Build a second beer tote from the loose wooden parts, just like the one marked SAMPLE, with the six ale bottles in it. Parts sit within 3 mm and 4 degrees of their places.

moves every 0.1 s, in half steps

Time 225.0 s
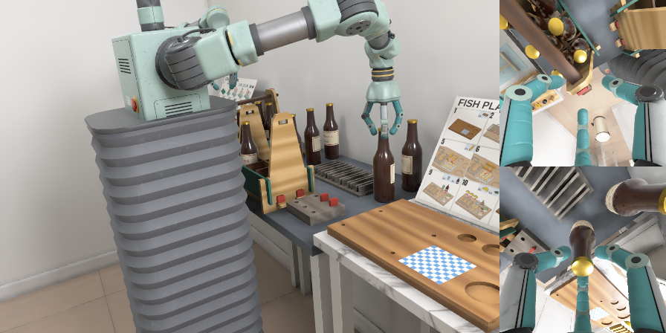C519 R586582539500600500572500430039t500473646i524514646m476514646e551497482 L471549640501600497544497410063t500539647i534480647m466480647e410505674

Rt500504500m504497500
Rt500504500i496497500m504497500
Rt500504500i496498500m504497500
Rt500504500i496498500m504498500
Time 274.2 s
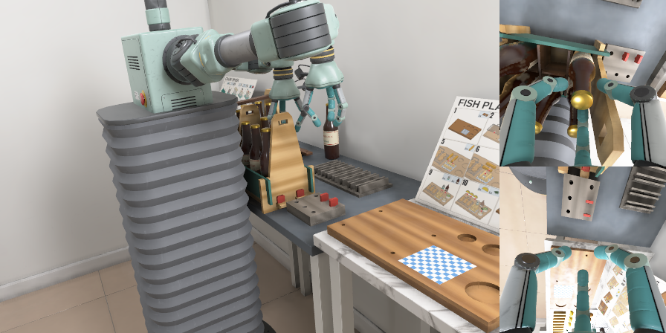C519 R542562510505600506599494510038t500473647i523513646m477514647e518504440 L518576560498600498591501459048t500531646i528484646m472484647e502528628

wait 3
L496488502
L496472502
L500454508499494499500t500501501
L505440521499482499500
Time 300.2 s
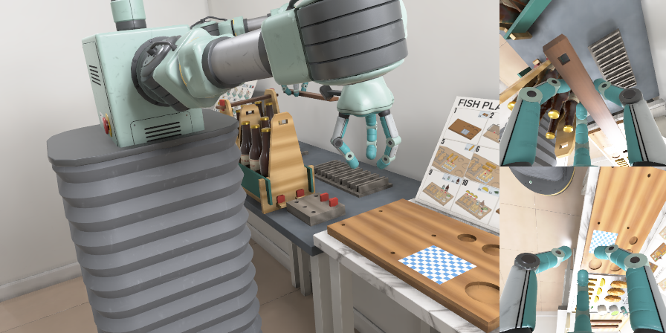C519 R544562426505600507599494510038t500473647i523513646m477514647e521504355 L532556604500600500590500544037t500526651i523486647m478485647e461503602

hold
L496498502
hold
L497496494500504500500
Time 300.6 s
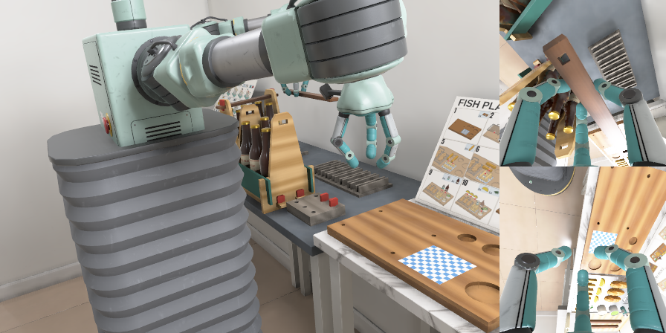C519 R544562426505600506599494510038t500473647i523513646m477514647e521504355 L532556605500600500590500544037t500526651i523486647m478485647e461503602

L498494484500512500500
L501494473500524500500
L502494460500536500500
L502494452500542500500
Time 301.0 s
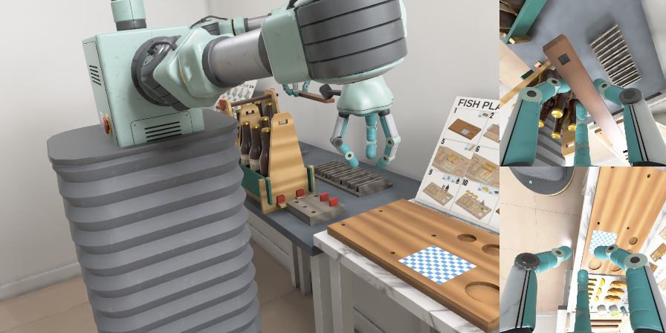C519 R544562426505600506599494510038t500473647i523513646m477514647e521504355 L532556601500600500595500533037t500526651i523486647m478485647e461502602

L503494445499544499500
L503492442499546499500
L503492439499546499500
L503494439500546500500
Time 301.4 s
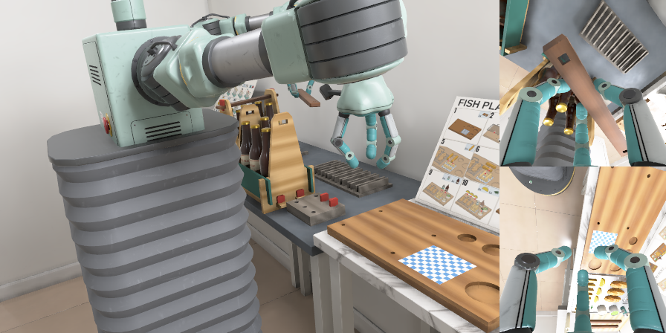C519 R544562426505600506599494510038t500473647i523513646m477514647e521504355 L533555592500600500600500508037t500526651i523486647m478485647e463501601

L503496439500544500500
L504494438500544500500
L504494438499544501500
L504494438499546501500
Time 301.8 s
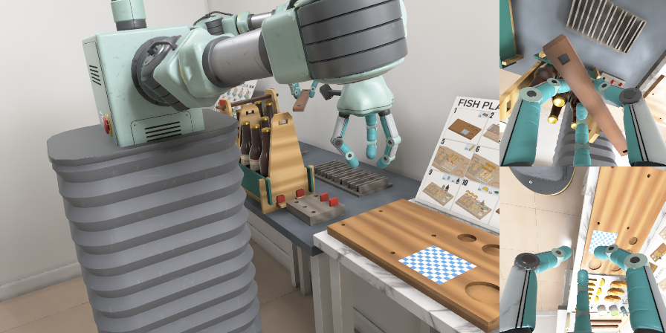C519 R544562426505600506599494510038t500473647i523513646m477514647e521504355 L534554579500600500597500476037t500526651i523486647m478485647e466499598

L504494438499546499500
L504494438499544499500
L504494438499544499500
L504494438500544500500
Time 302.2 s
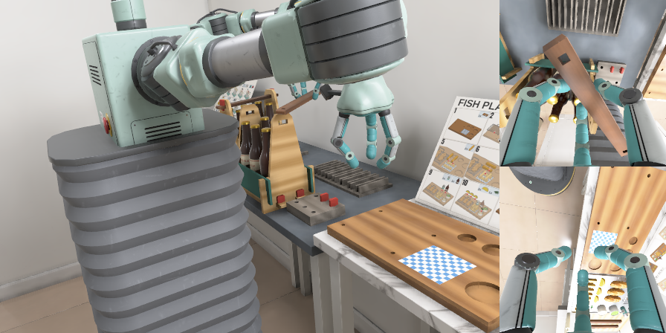C519 R544562426505600506599494510038t500473647i523513646m477514647e521504355 L536554567500600500586500450037t500526651i523486647m478485647e470498595

L504496438500546500500
L504496438500546500500
L503496436499546501500
L503494436499544501500
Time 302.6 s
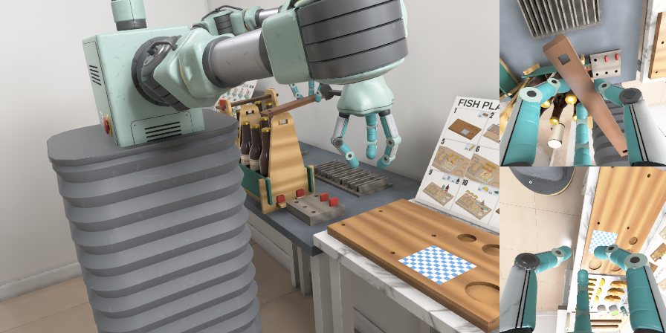C519 R544562426505600506599494510038t500473647i523513646m477514647e521504355 L537553556500600500568500427037t500526651i523486647m478485647e476496590

L504494438499544499500
L506496436499544499500
L504496438499546499500
L503496436500546500500
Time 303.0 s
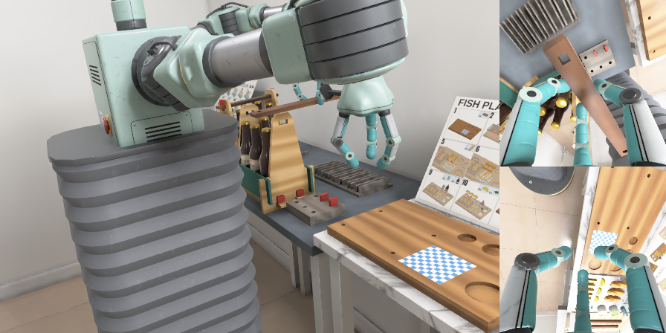C519 R544562426505600506599494510038t500473647i523513646m477514647e521504355 L539553544500600500545500411037t500526651i523486647m478486647e481495585

L504496438500546500500
L506496436500544500500
L504496438500544500500e534502458
L504496438500544500500
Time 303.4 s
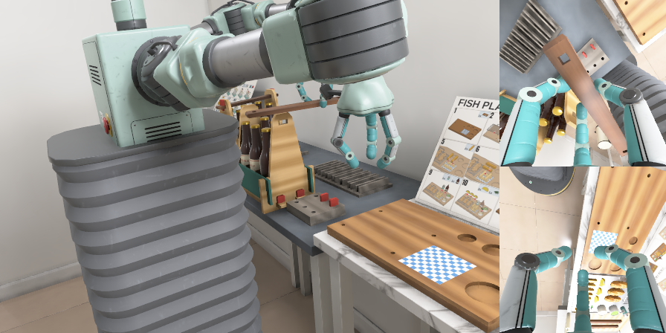C519 R544562426505600506599494510038t500473647i523513646m477514647e521504355 L540553532500600500518500402037t500526651i523486647m478486647e486493578

L504498438499546501500
L506498439499546501500
L506498439500544500500
L506498439499544499500
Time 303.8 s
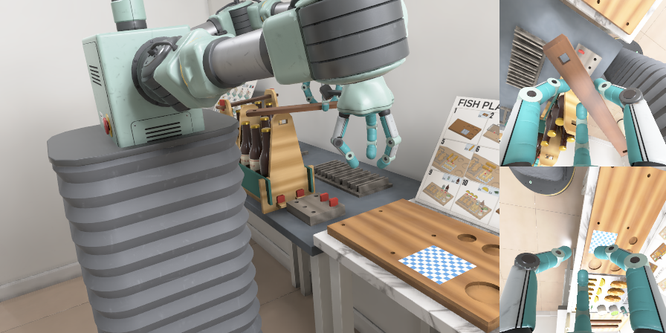C519 R544562426505600506599494510038t500473647i523513646m477514647e521504355 L542553521500600500489500401037t500526651i523486647m478485647e492493570

L507498438499546499500
L507500438499546499500
L507500440500544500500
L507502440500544500500
